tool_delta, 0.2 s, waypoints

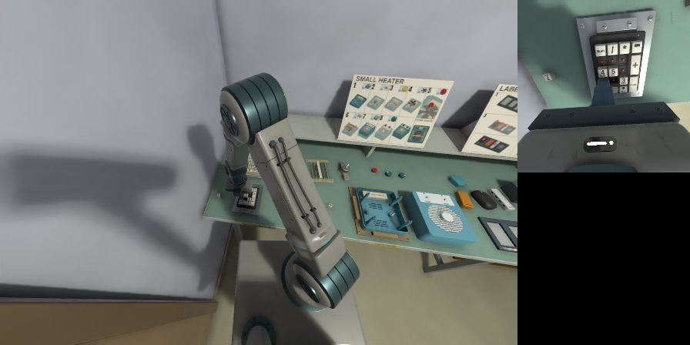R -83 716 397, 0 100 0, 99 0 -15, 0. Base. Camera 766, 0 80 60, 100 0 0

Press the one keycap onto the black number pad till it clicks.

R500500508500500500501 B500500500
